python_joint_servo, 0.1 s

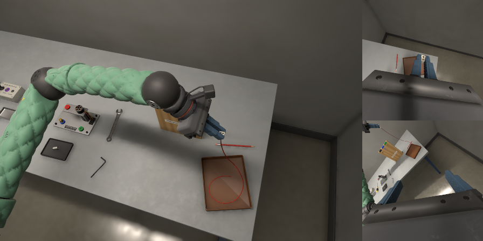R joints 84 43 -49 105 -72 75 16, 747 -86 437, 17 78 -60, 80 -46 -37, 110. L joints -24 101 48 100 -85 67 12, 751 639 428, 71 -8 -70, -11 -99 0, 9. Torso joints 571. Camera 745 319 1038, -15 49 -86, 98 17 -7
right.servo_j([1.472, 0.745, -0.855, 1.835, -1.256, 1.301, 0.271])
right.gripper.move(0.110)
left.servo_j([-0.416, 1.760, 0.843, 1.739, -1.486, 1.164, 0.218])
left.gripper.move(0.009)
torso.move(0.571)

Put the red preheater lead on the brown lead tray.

right.servo_j([1.471, 0.746, -0.854, 1.835, -1.255, 1.301, 0.270])
left.servo_j([-0.448, 1.701, 0.828, 1.814, -1.550, 1.128, 0.253])
left.gripper.move(0.000)
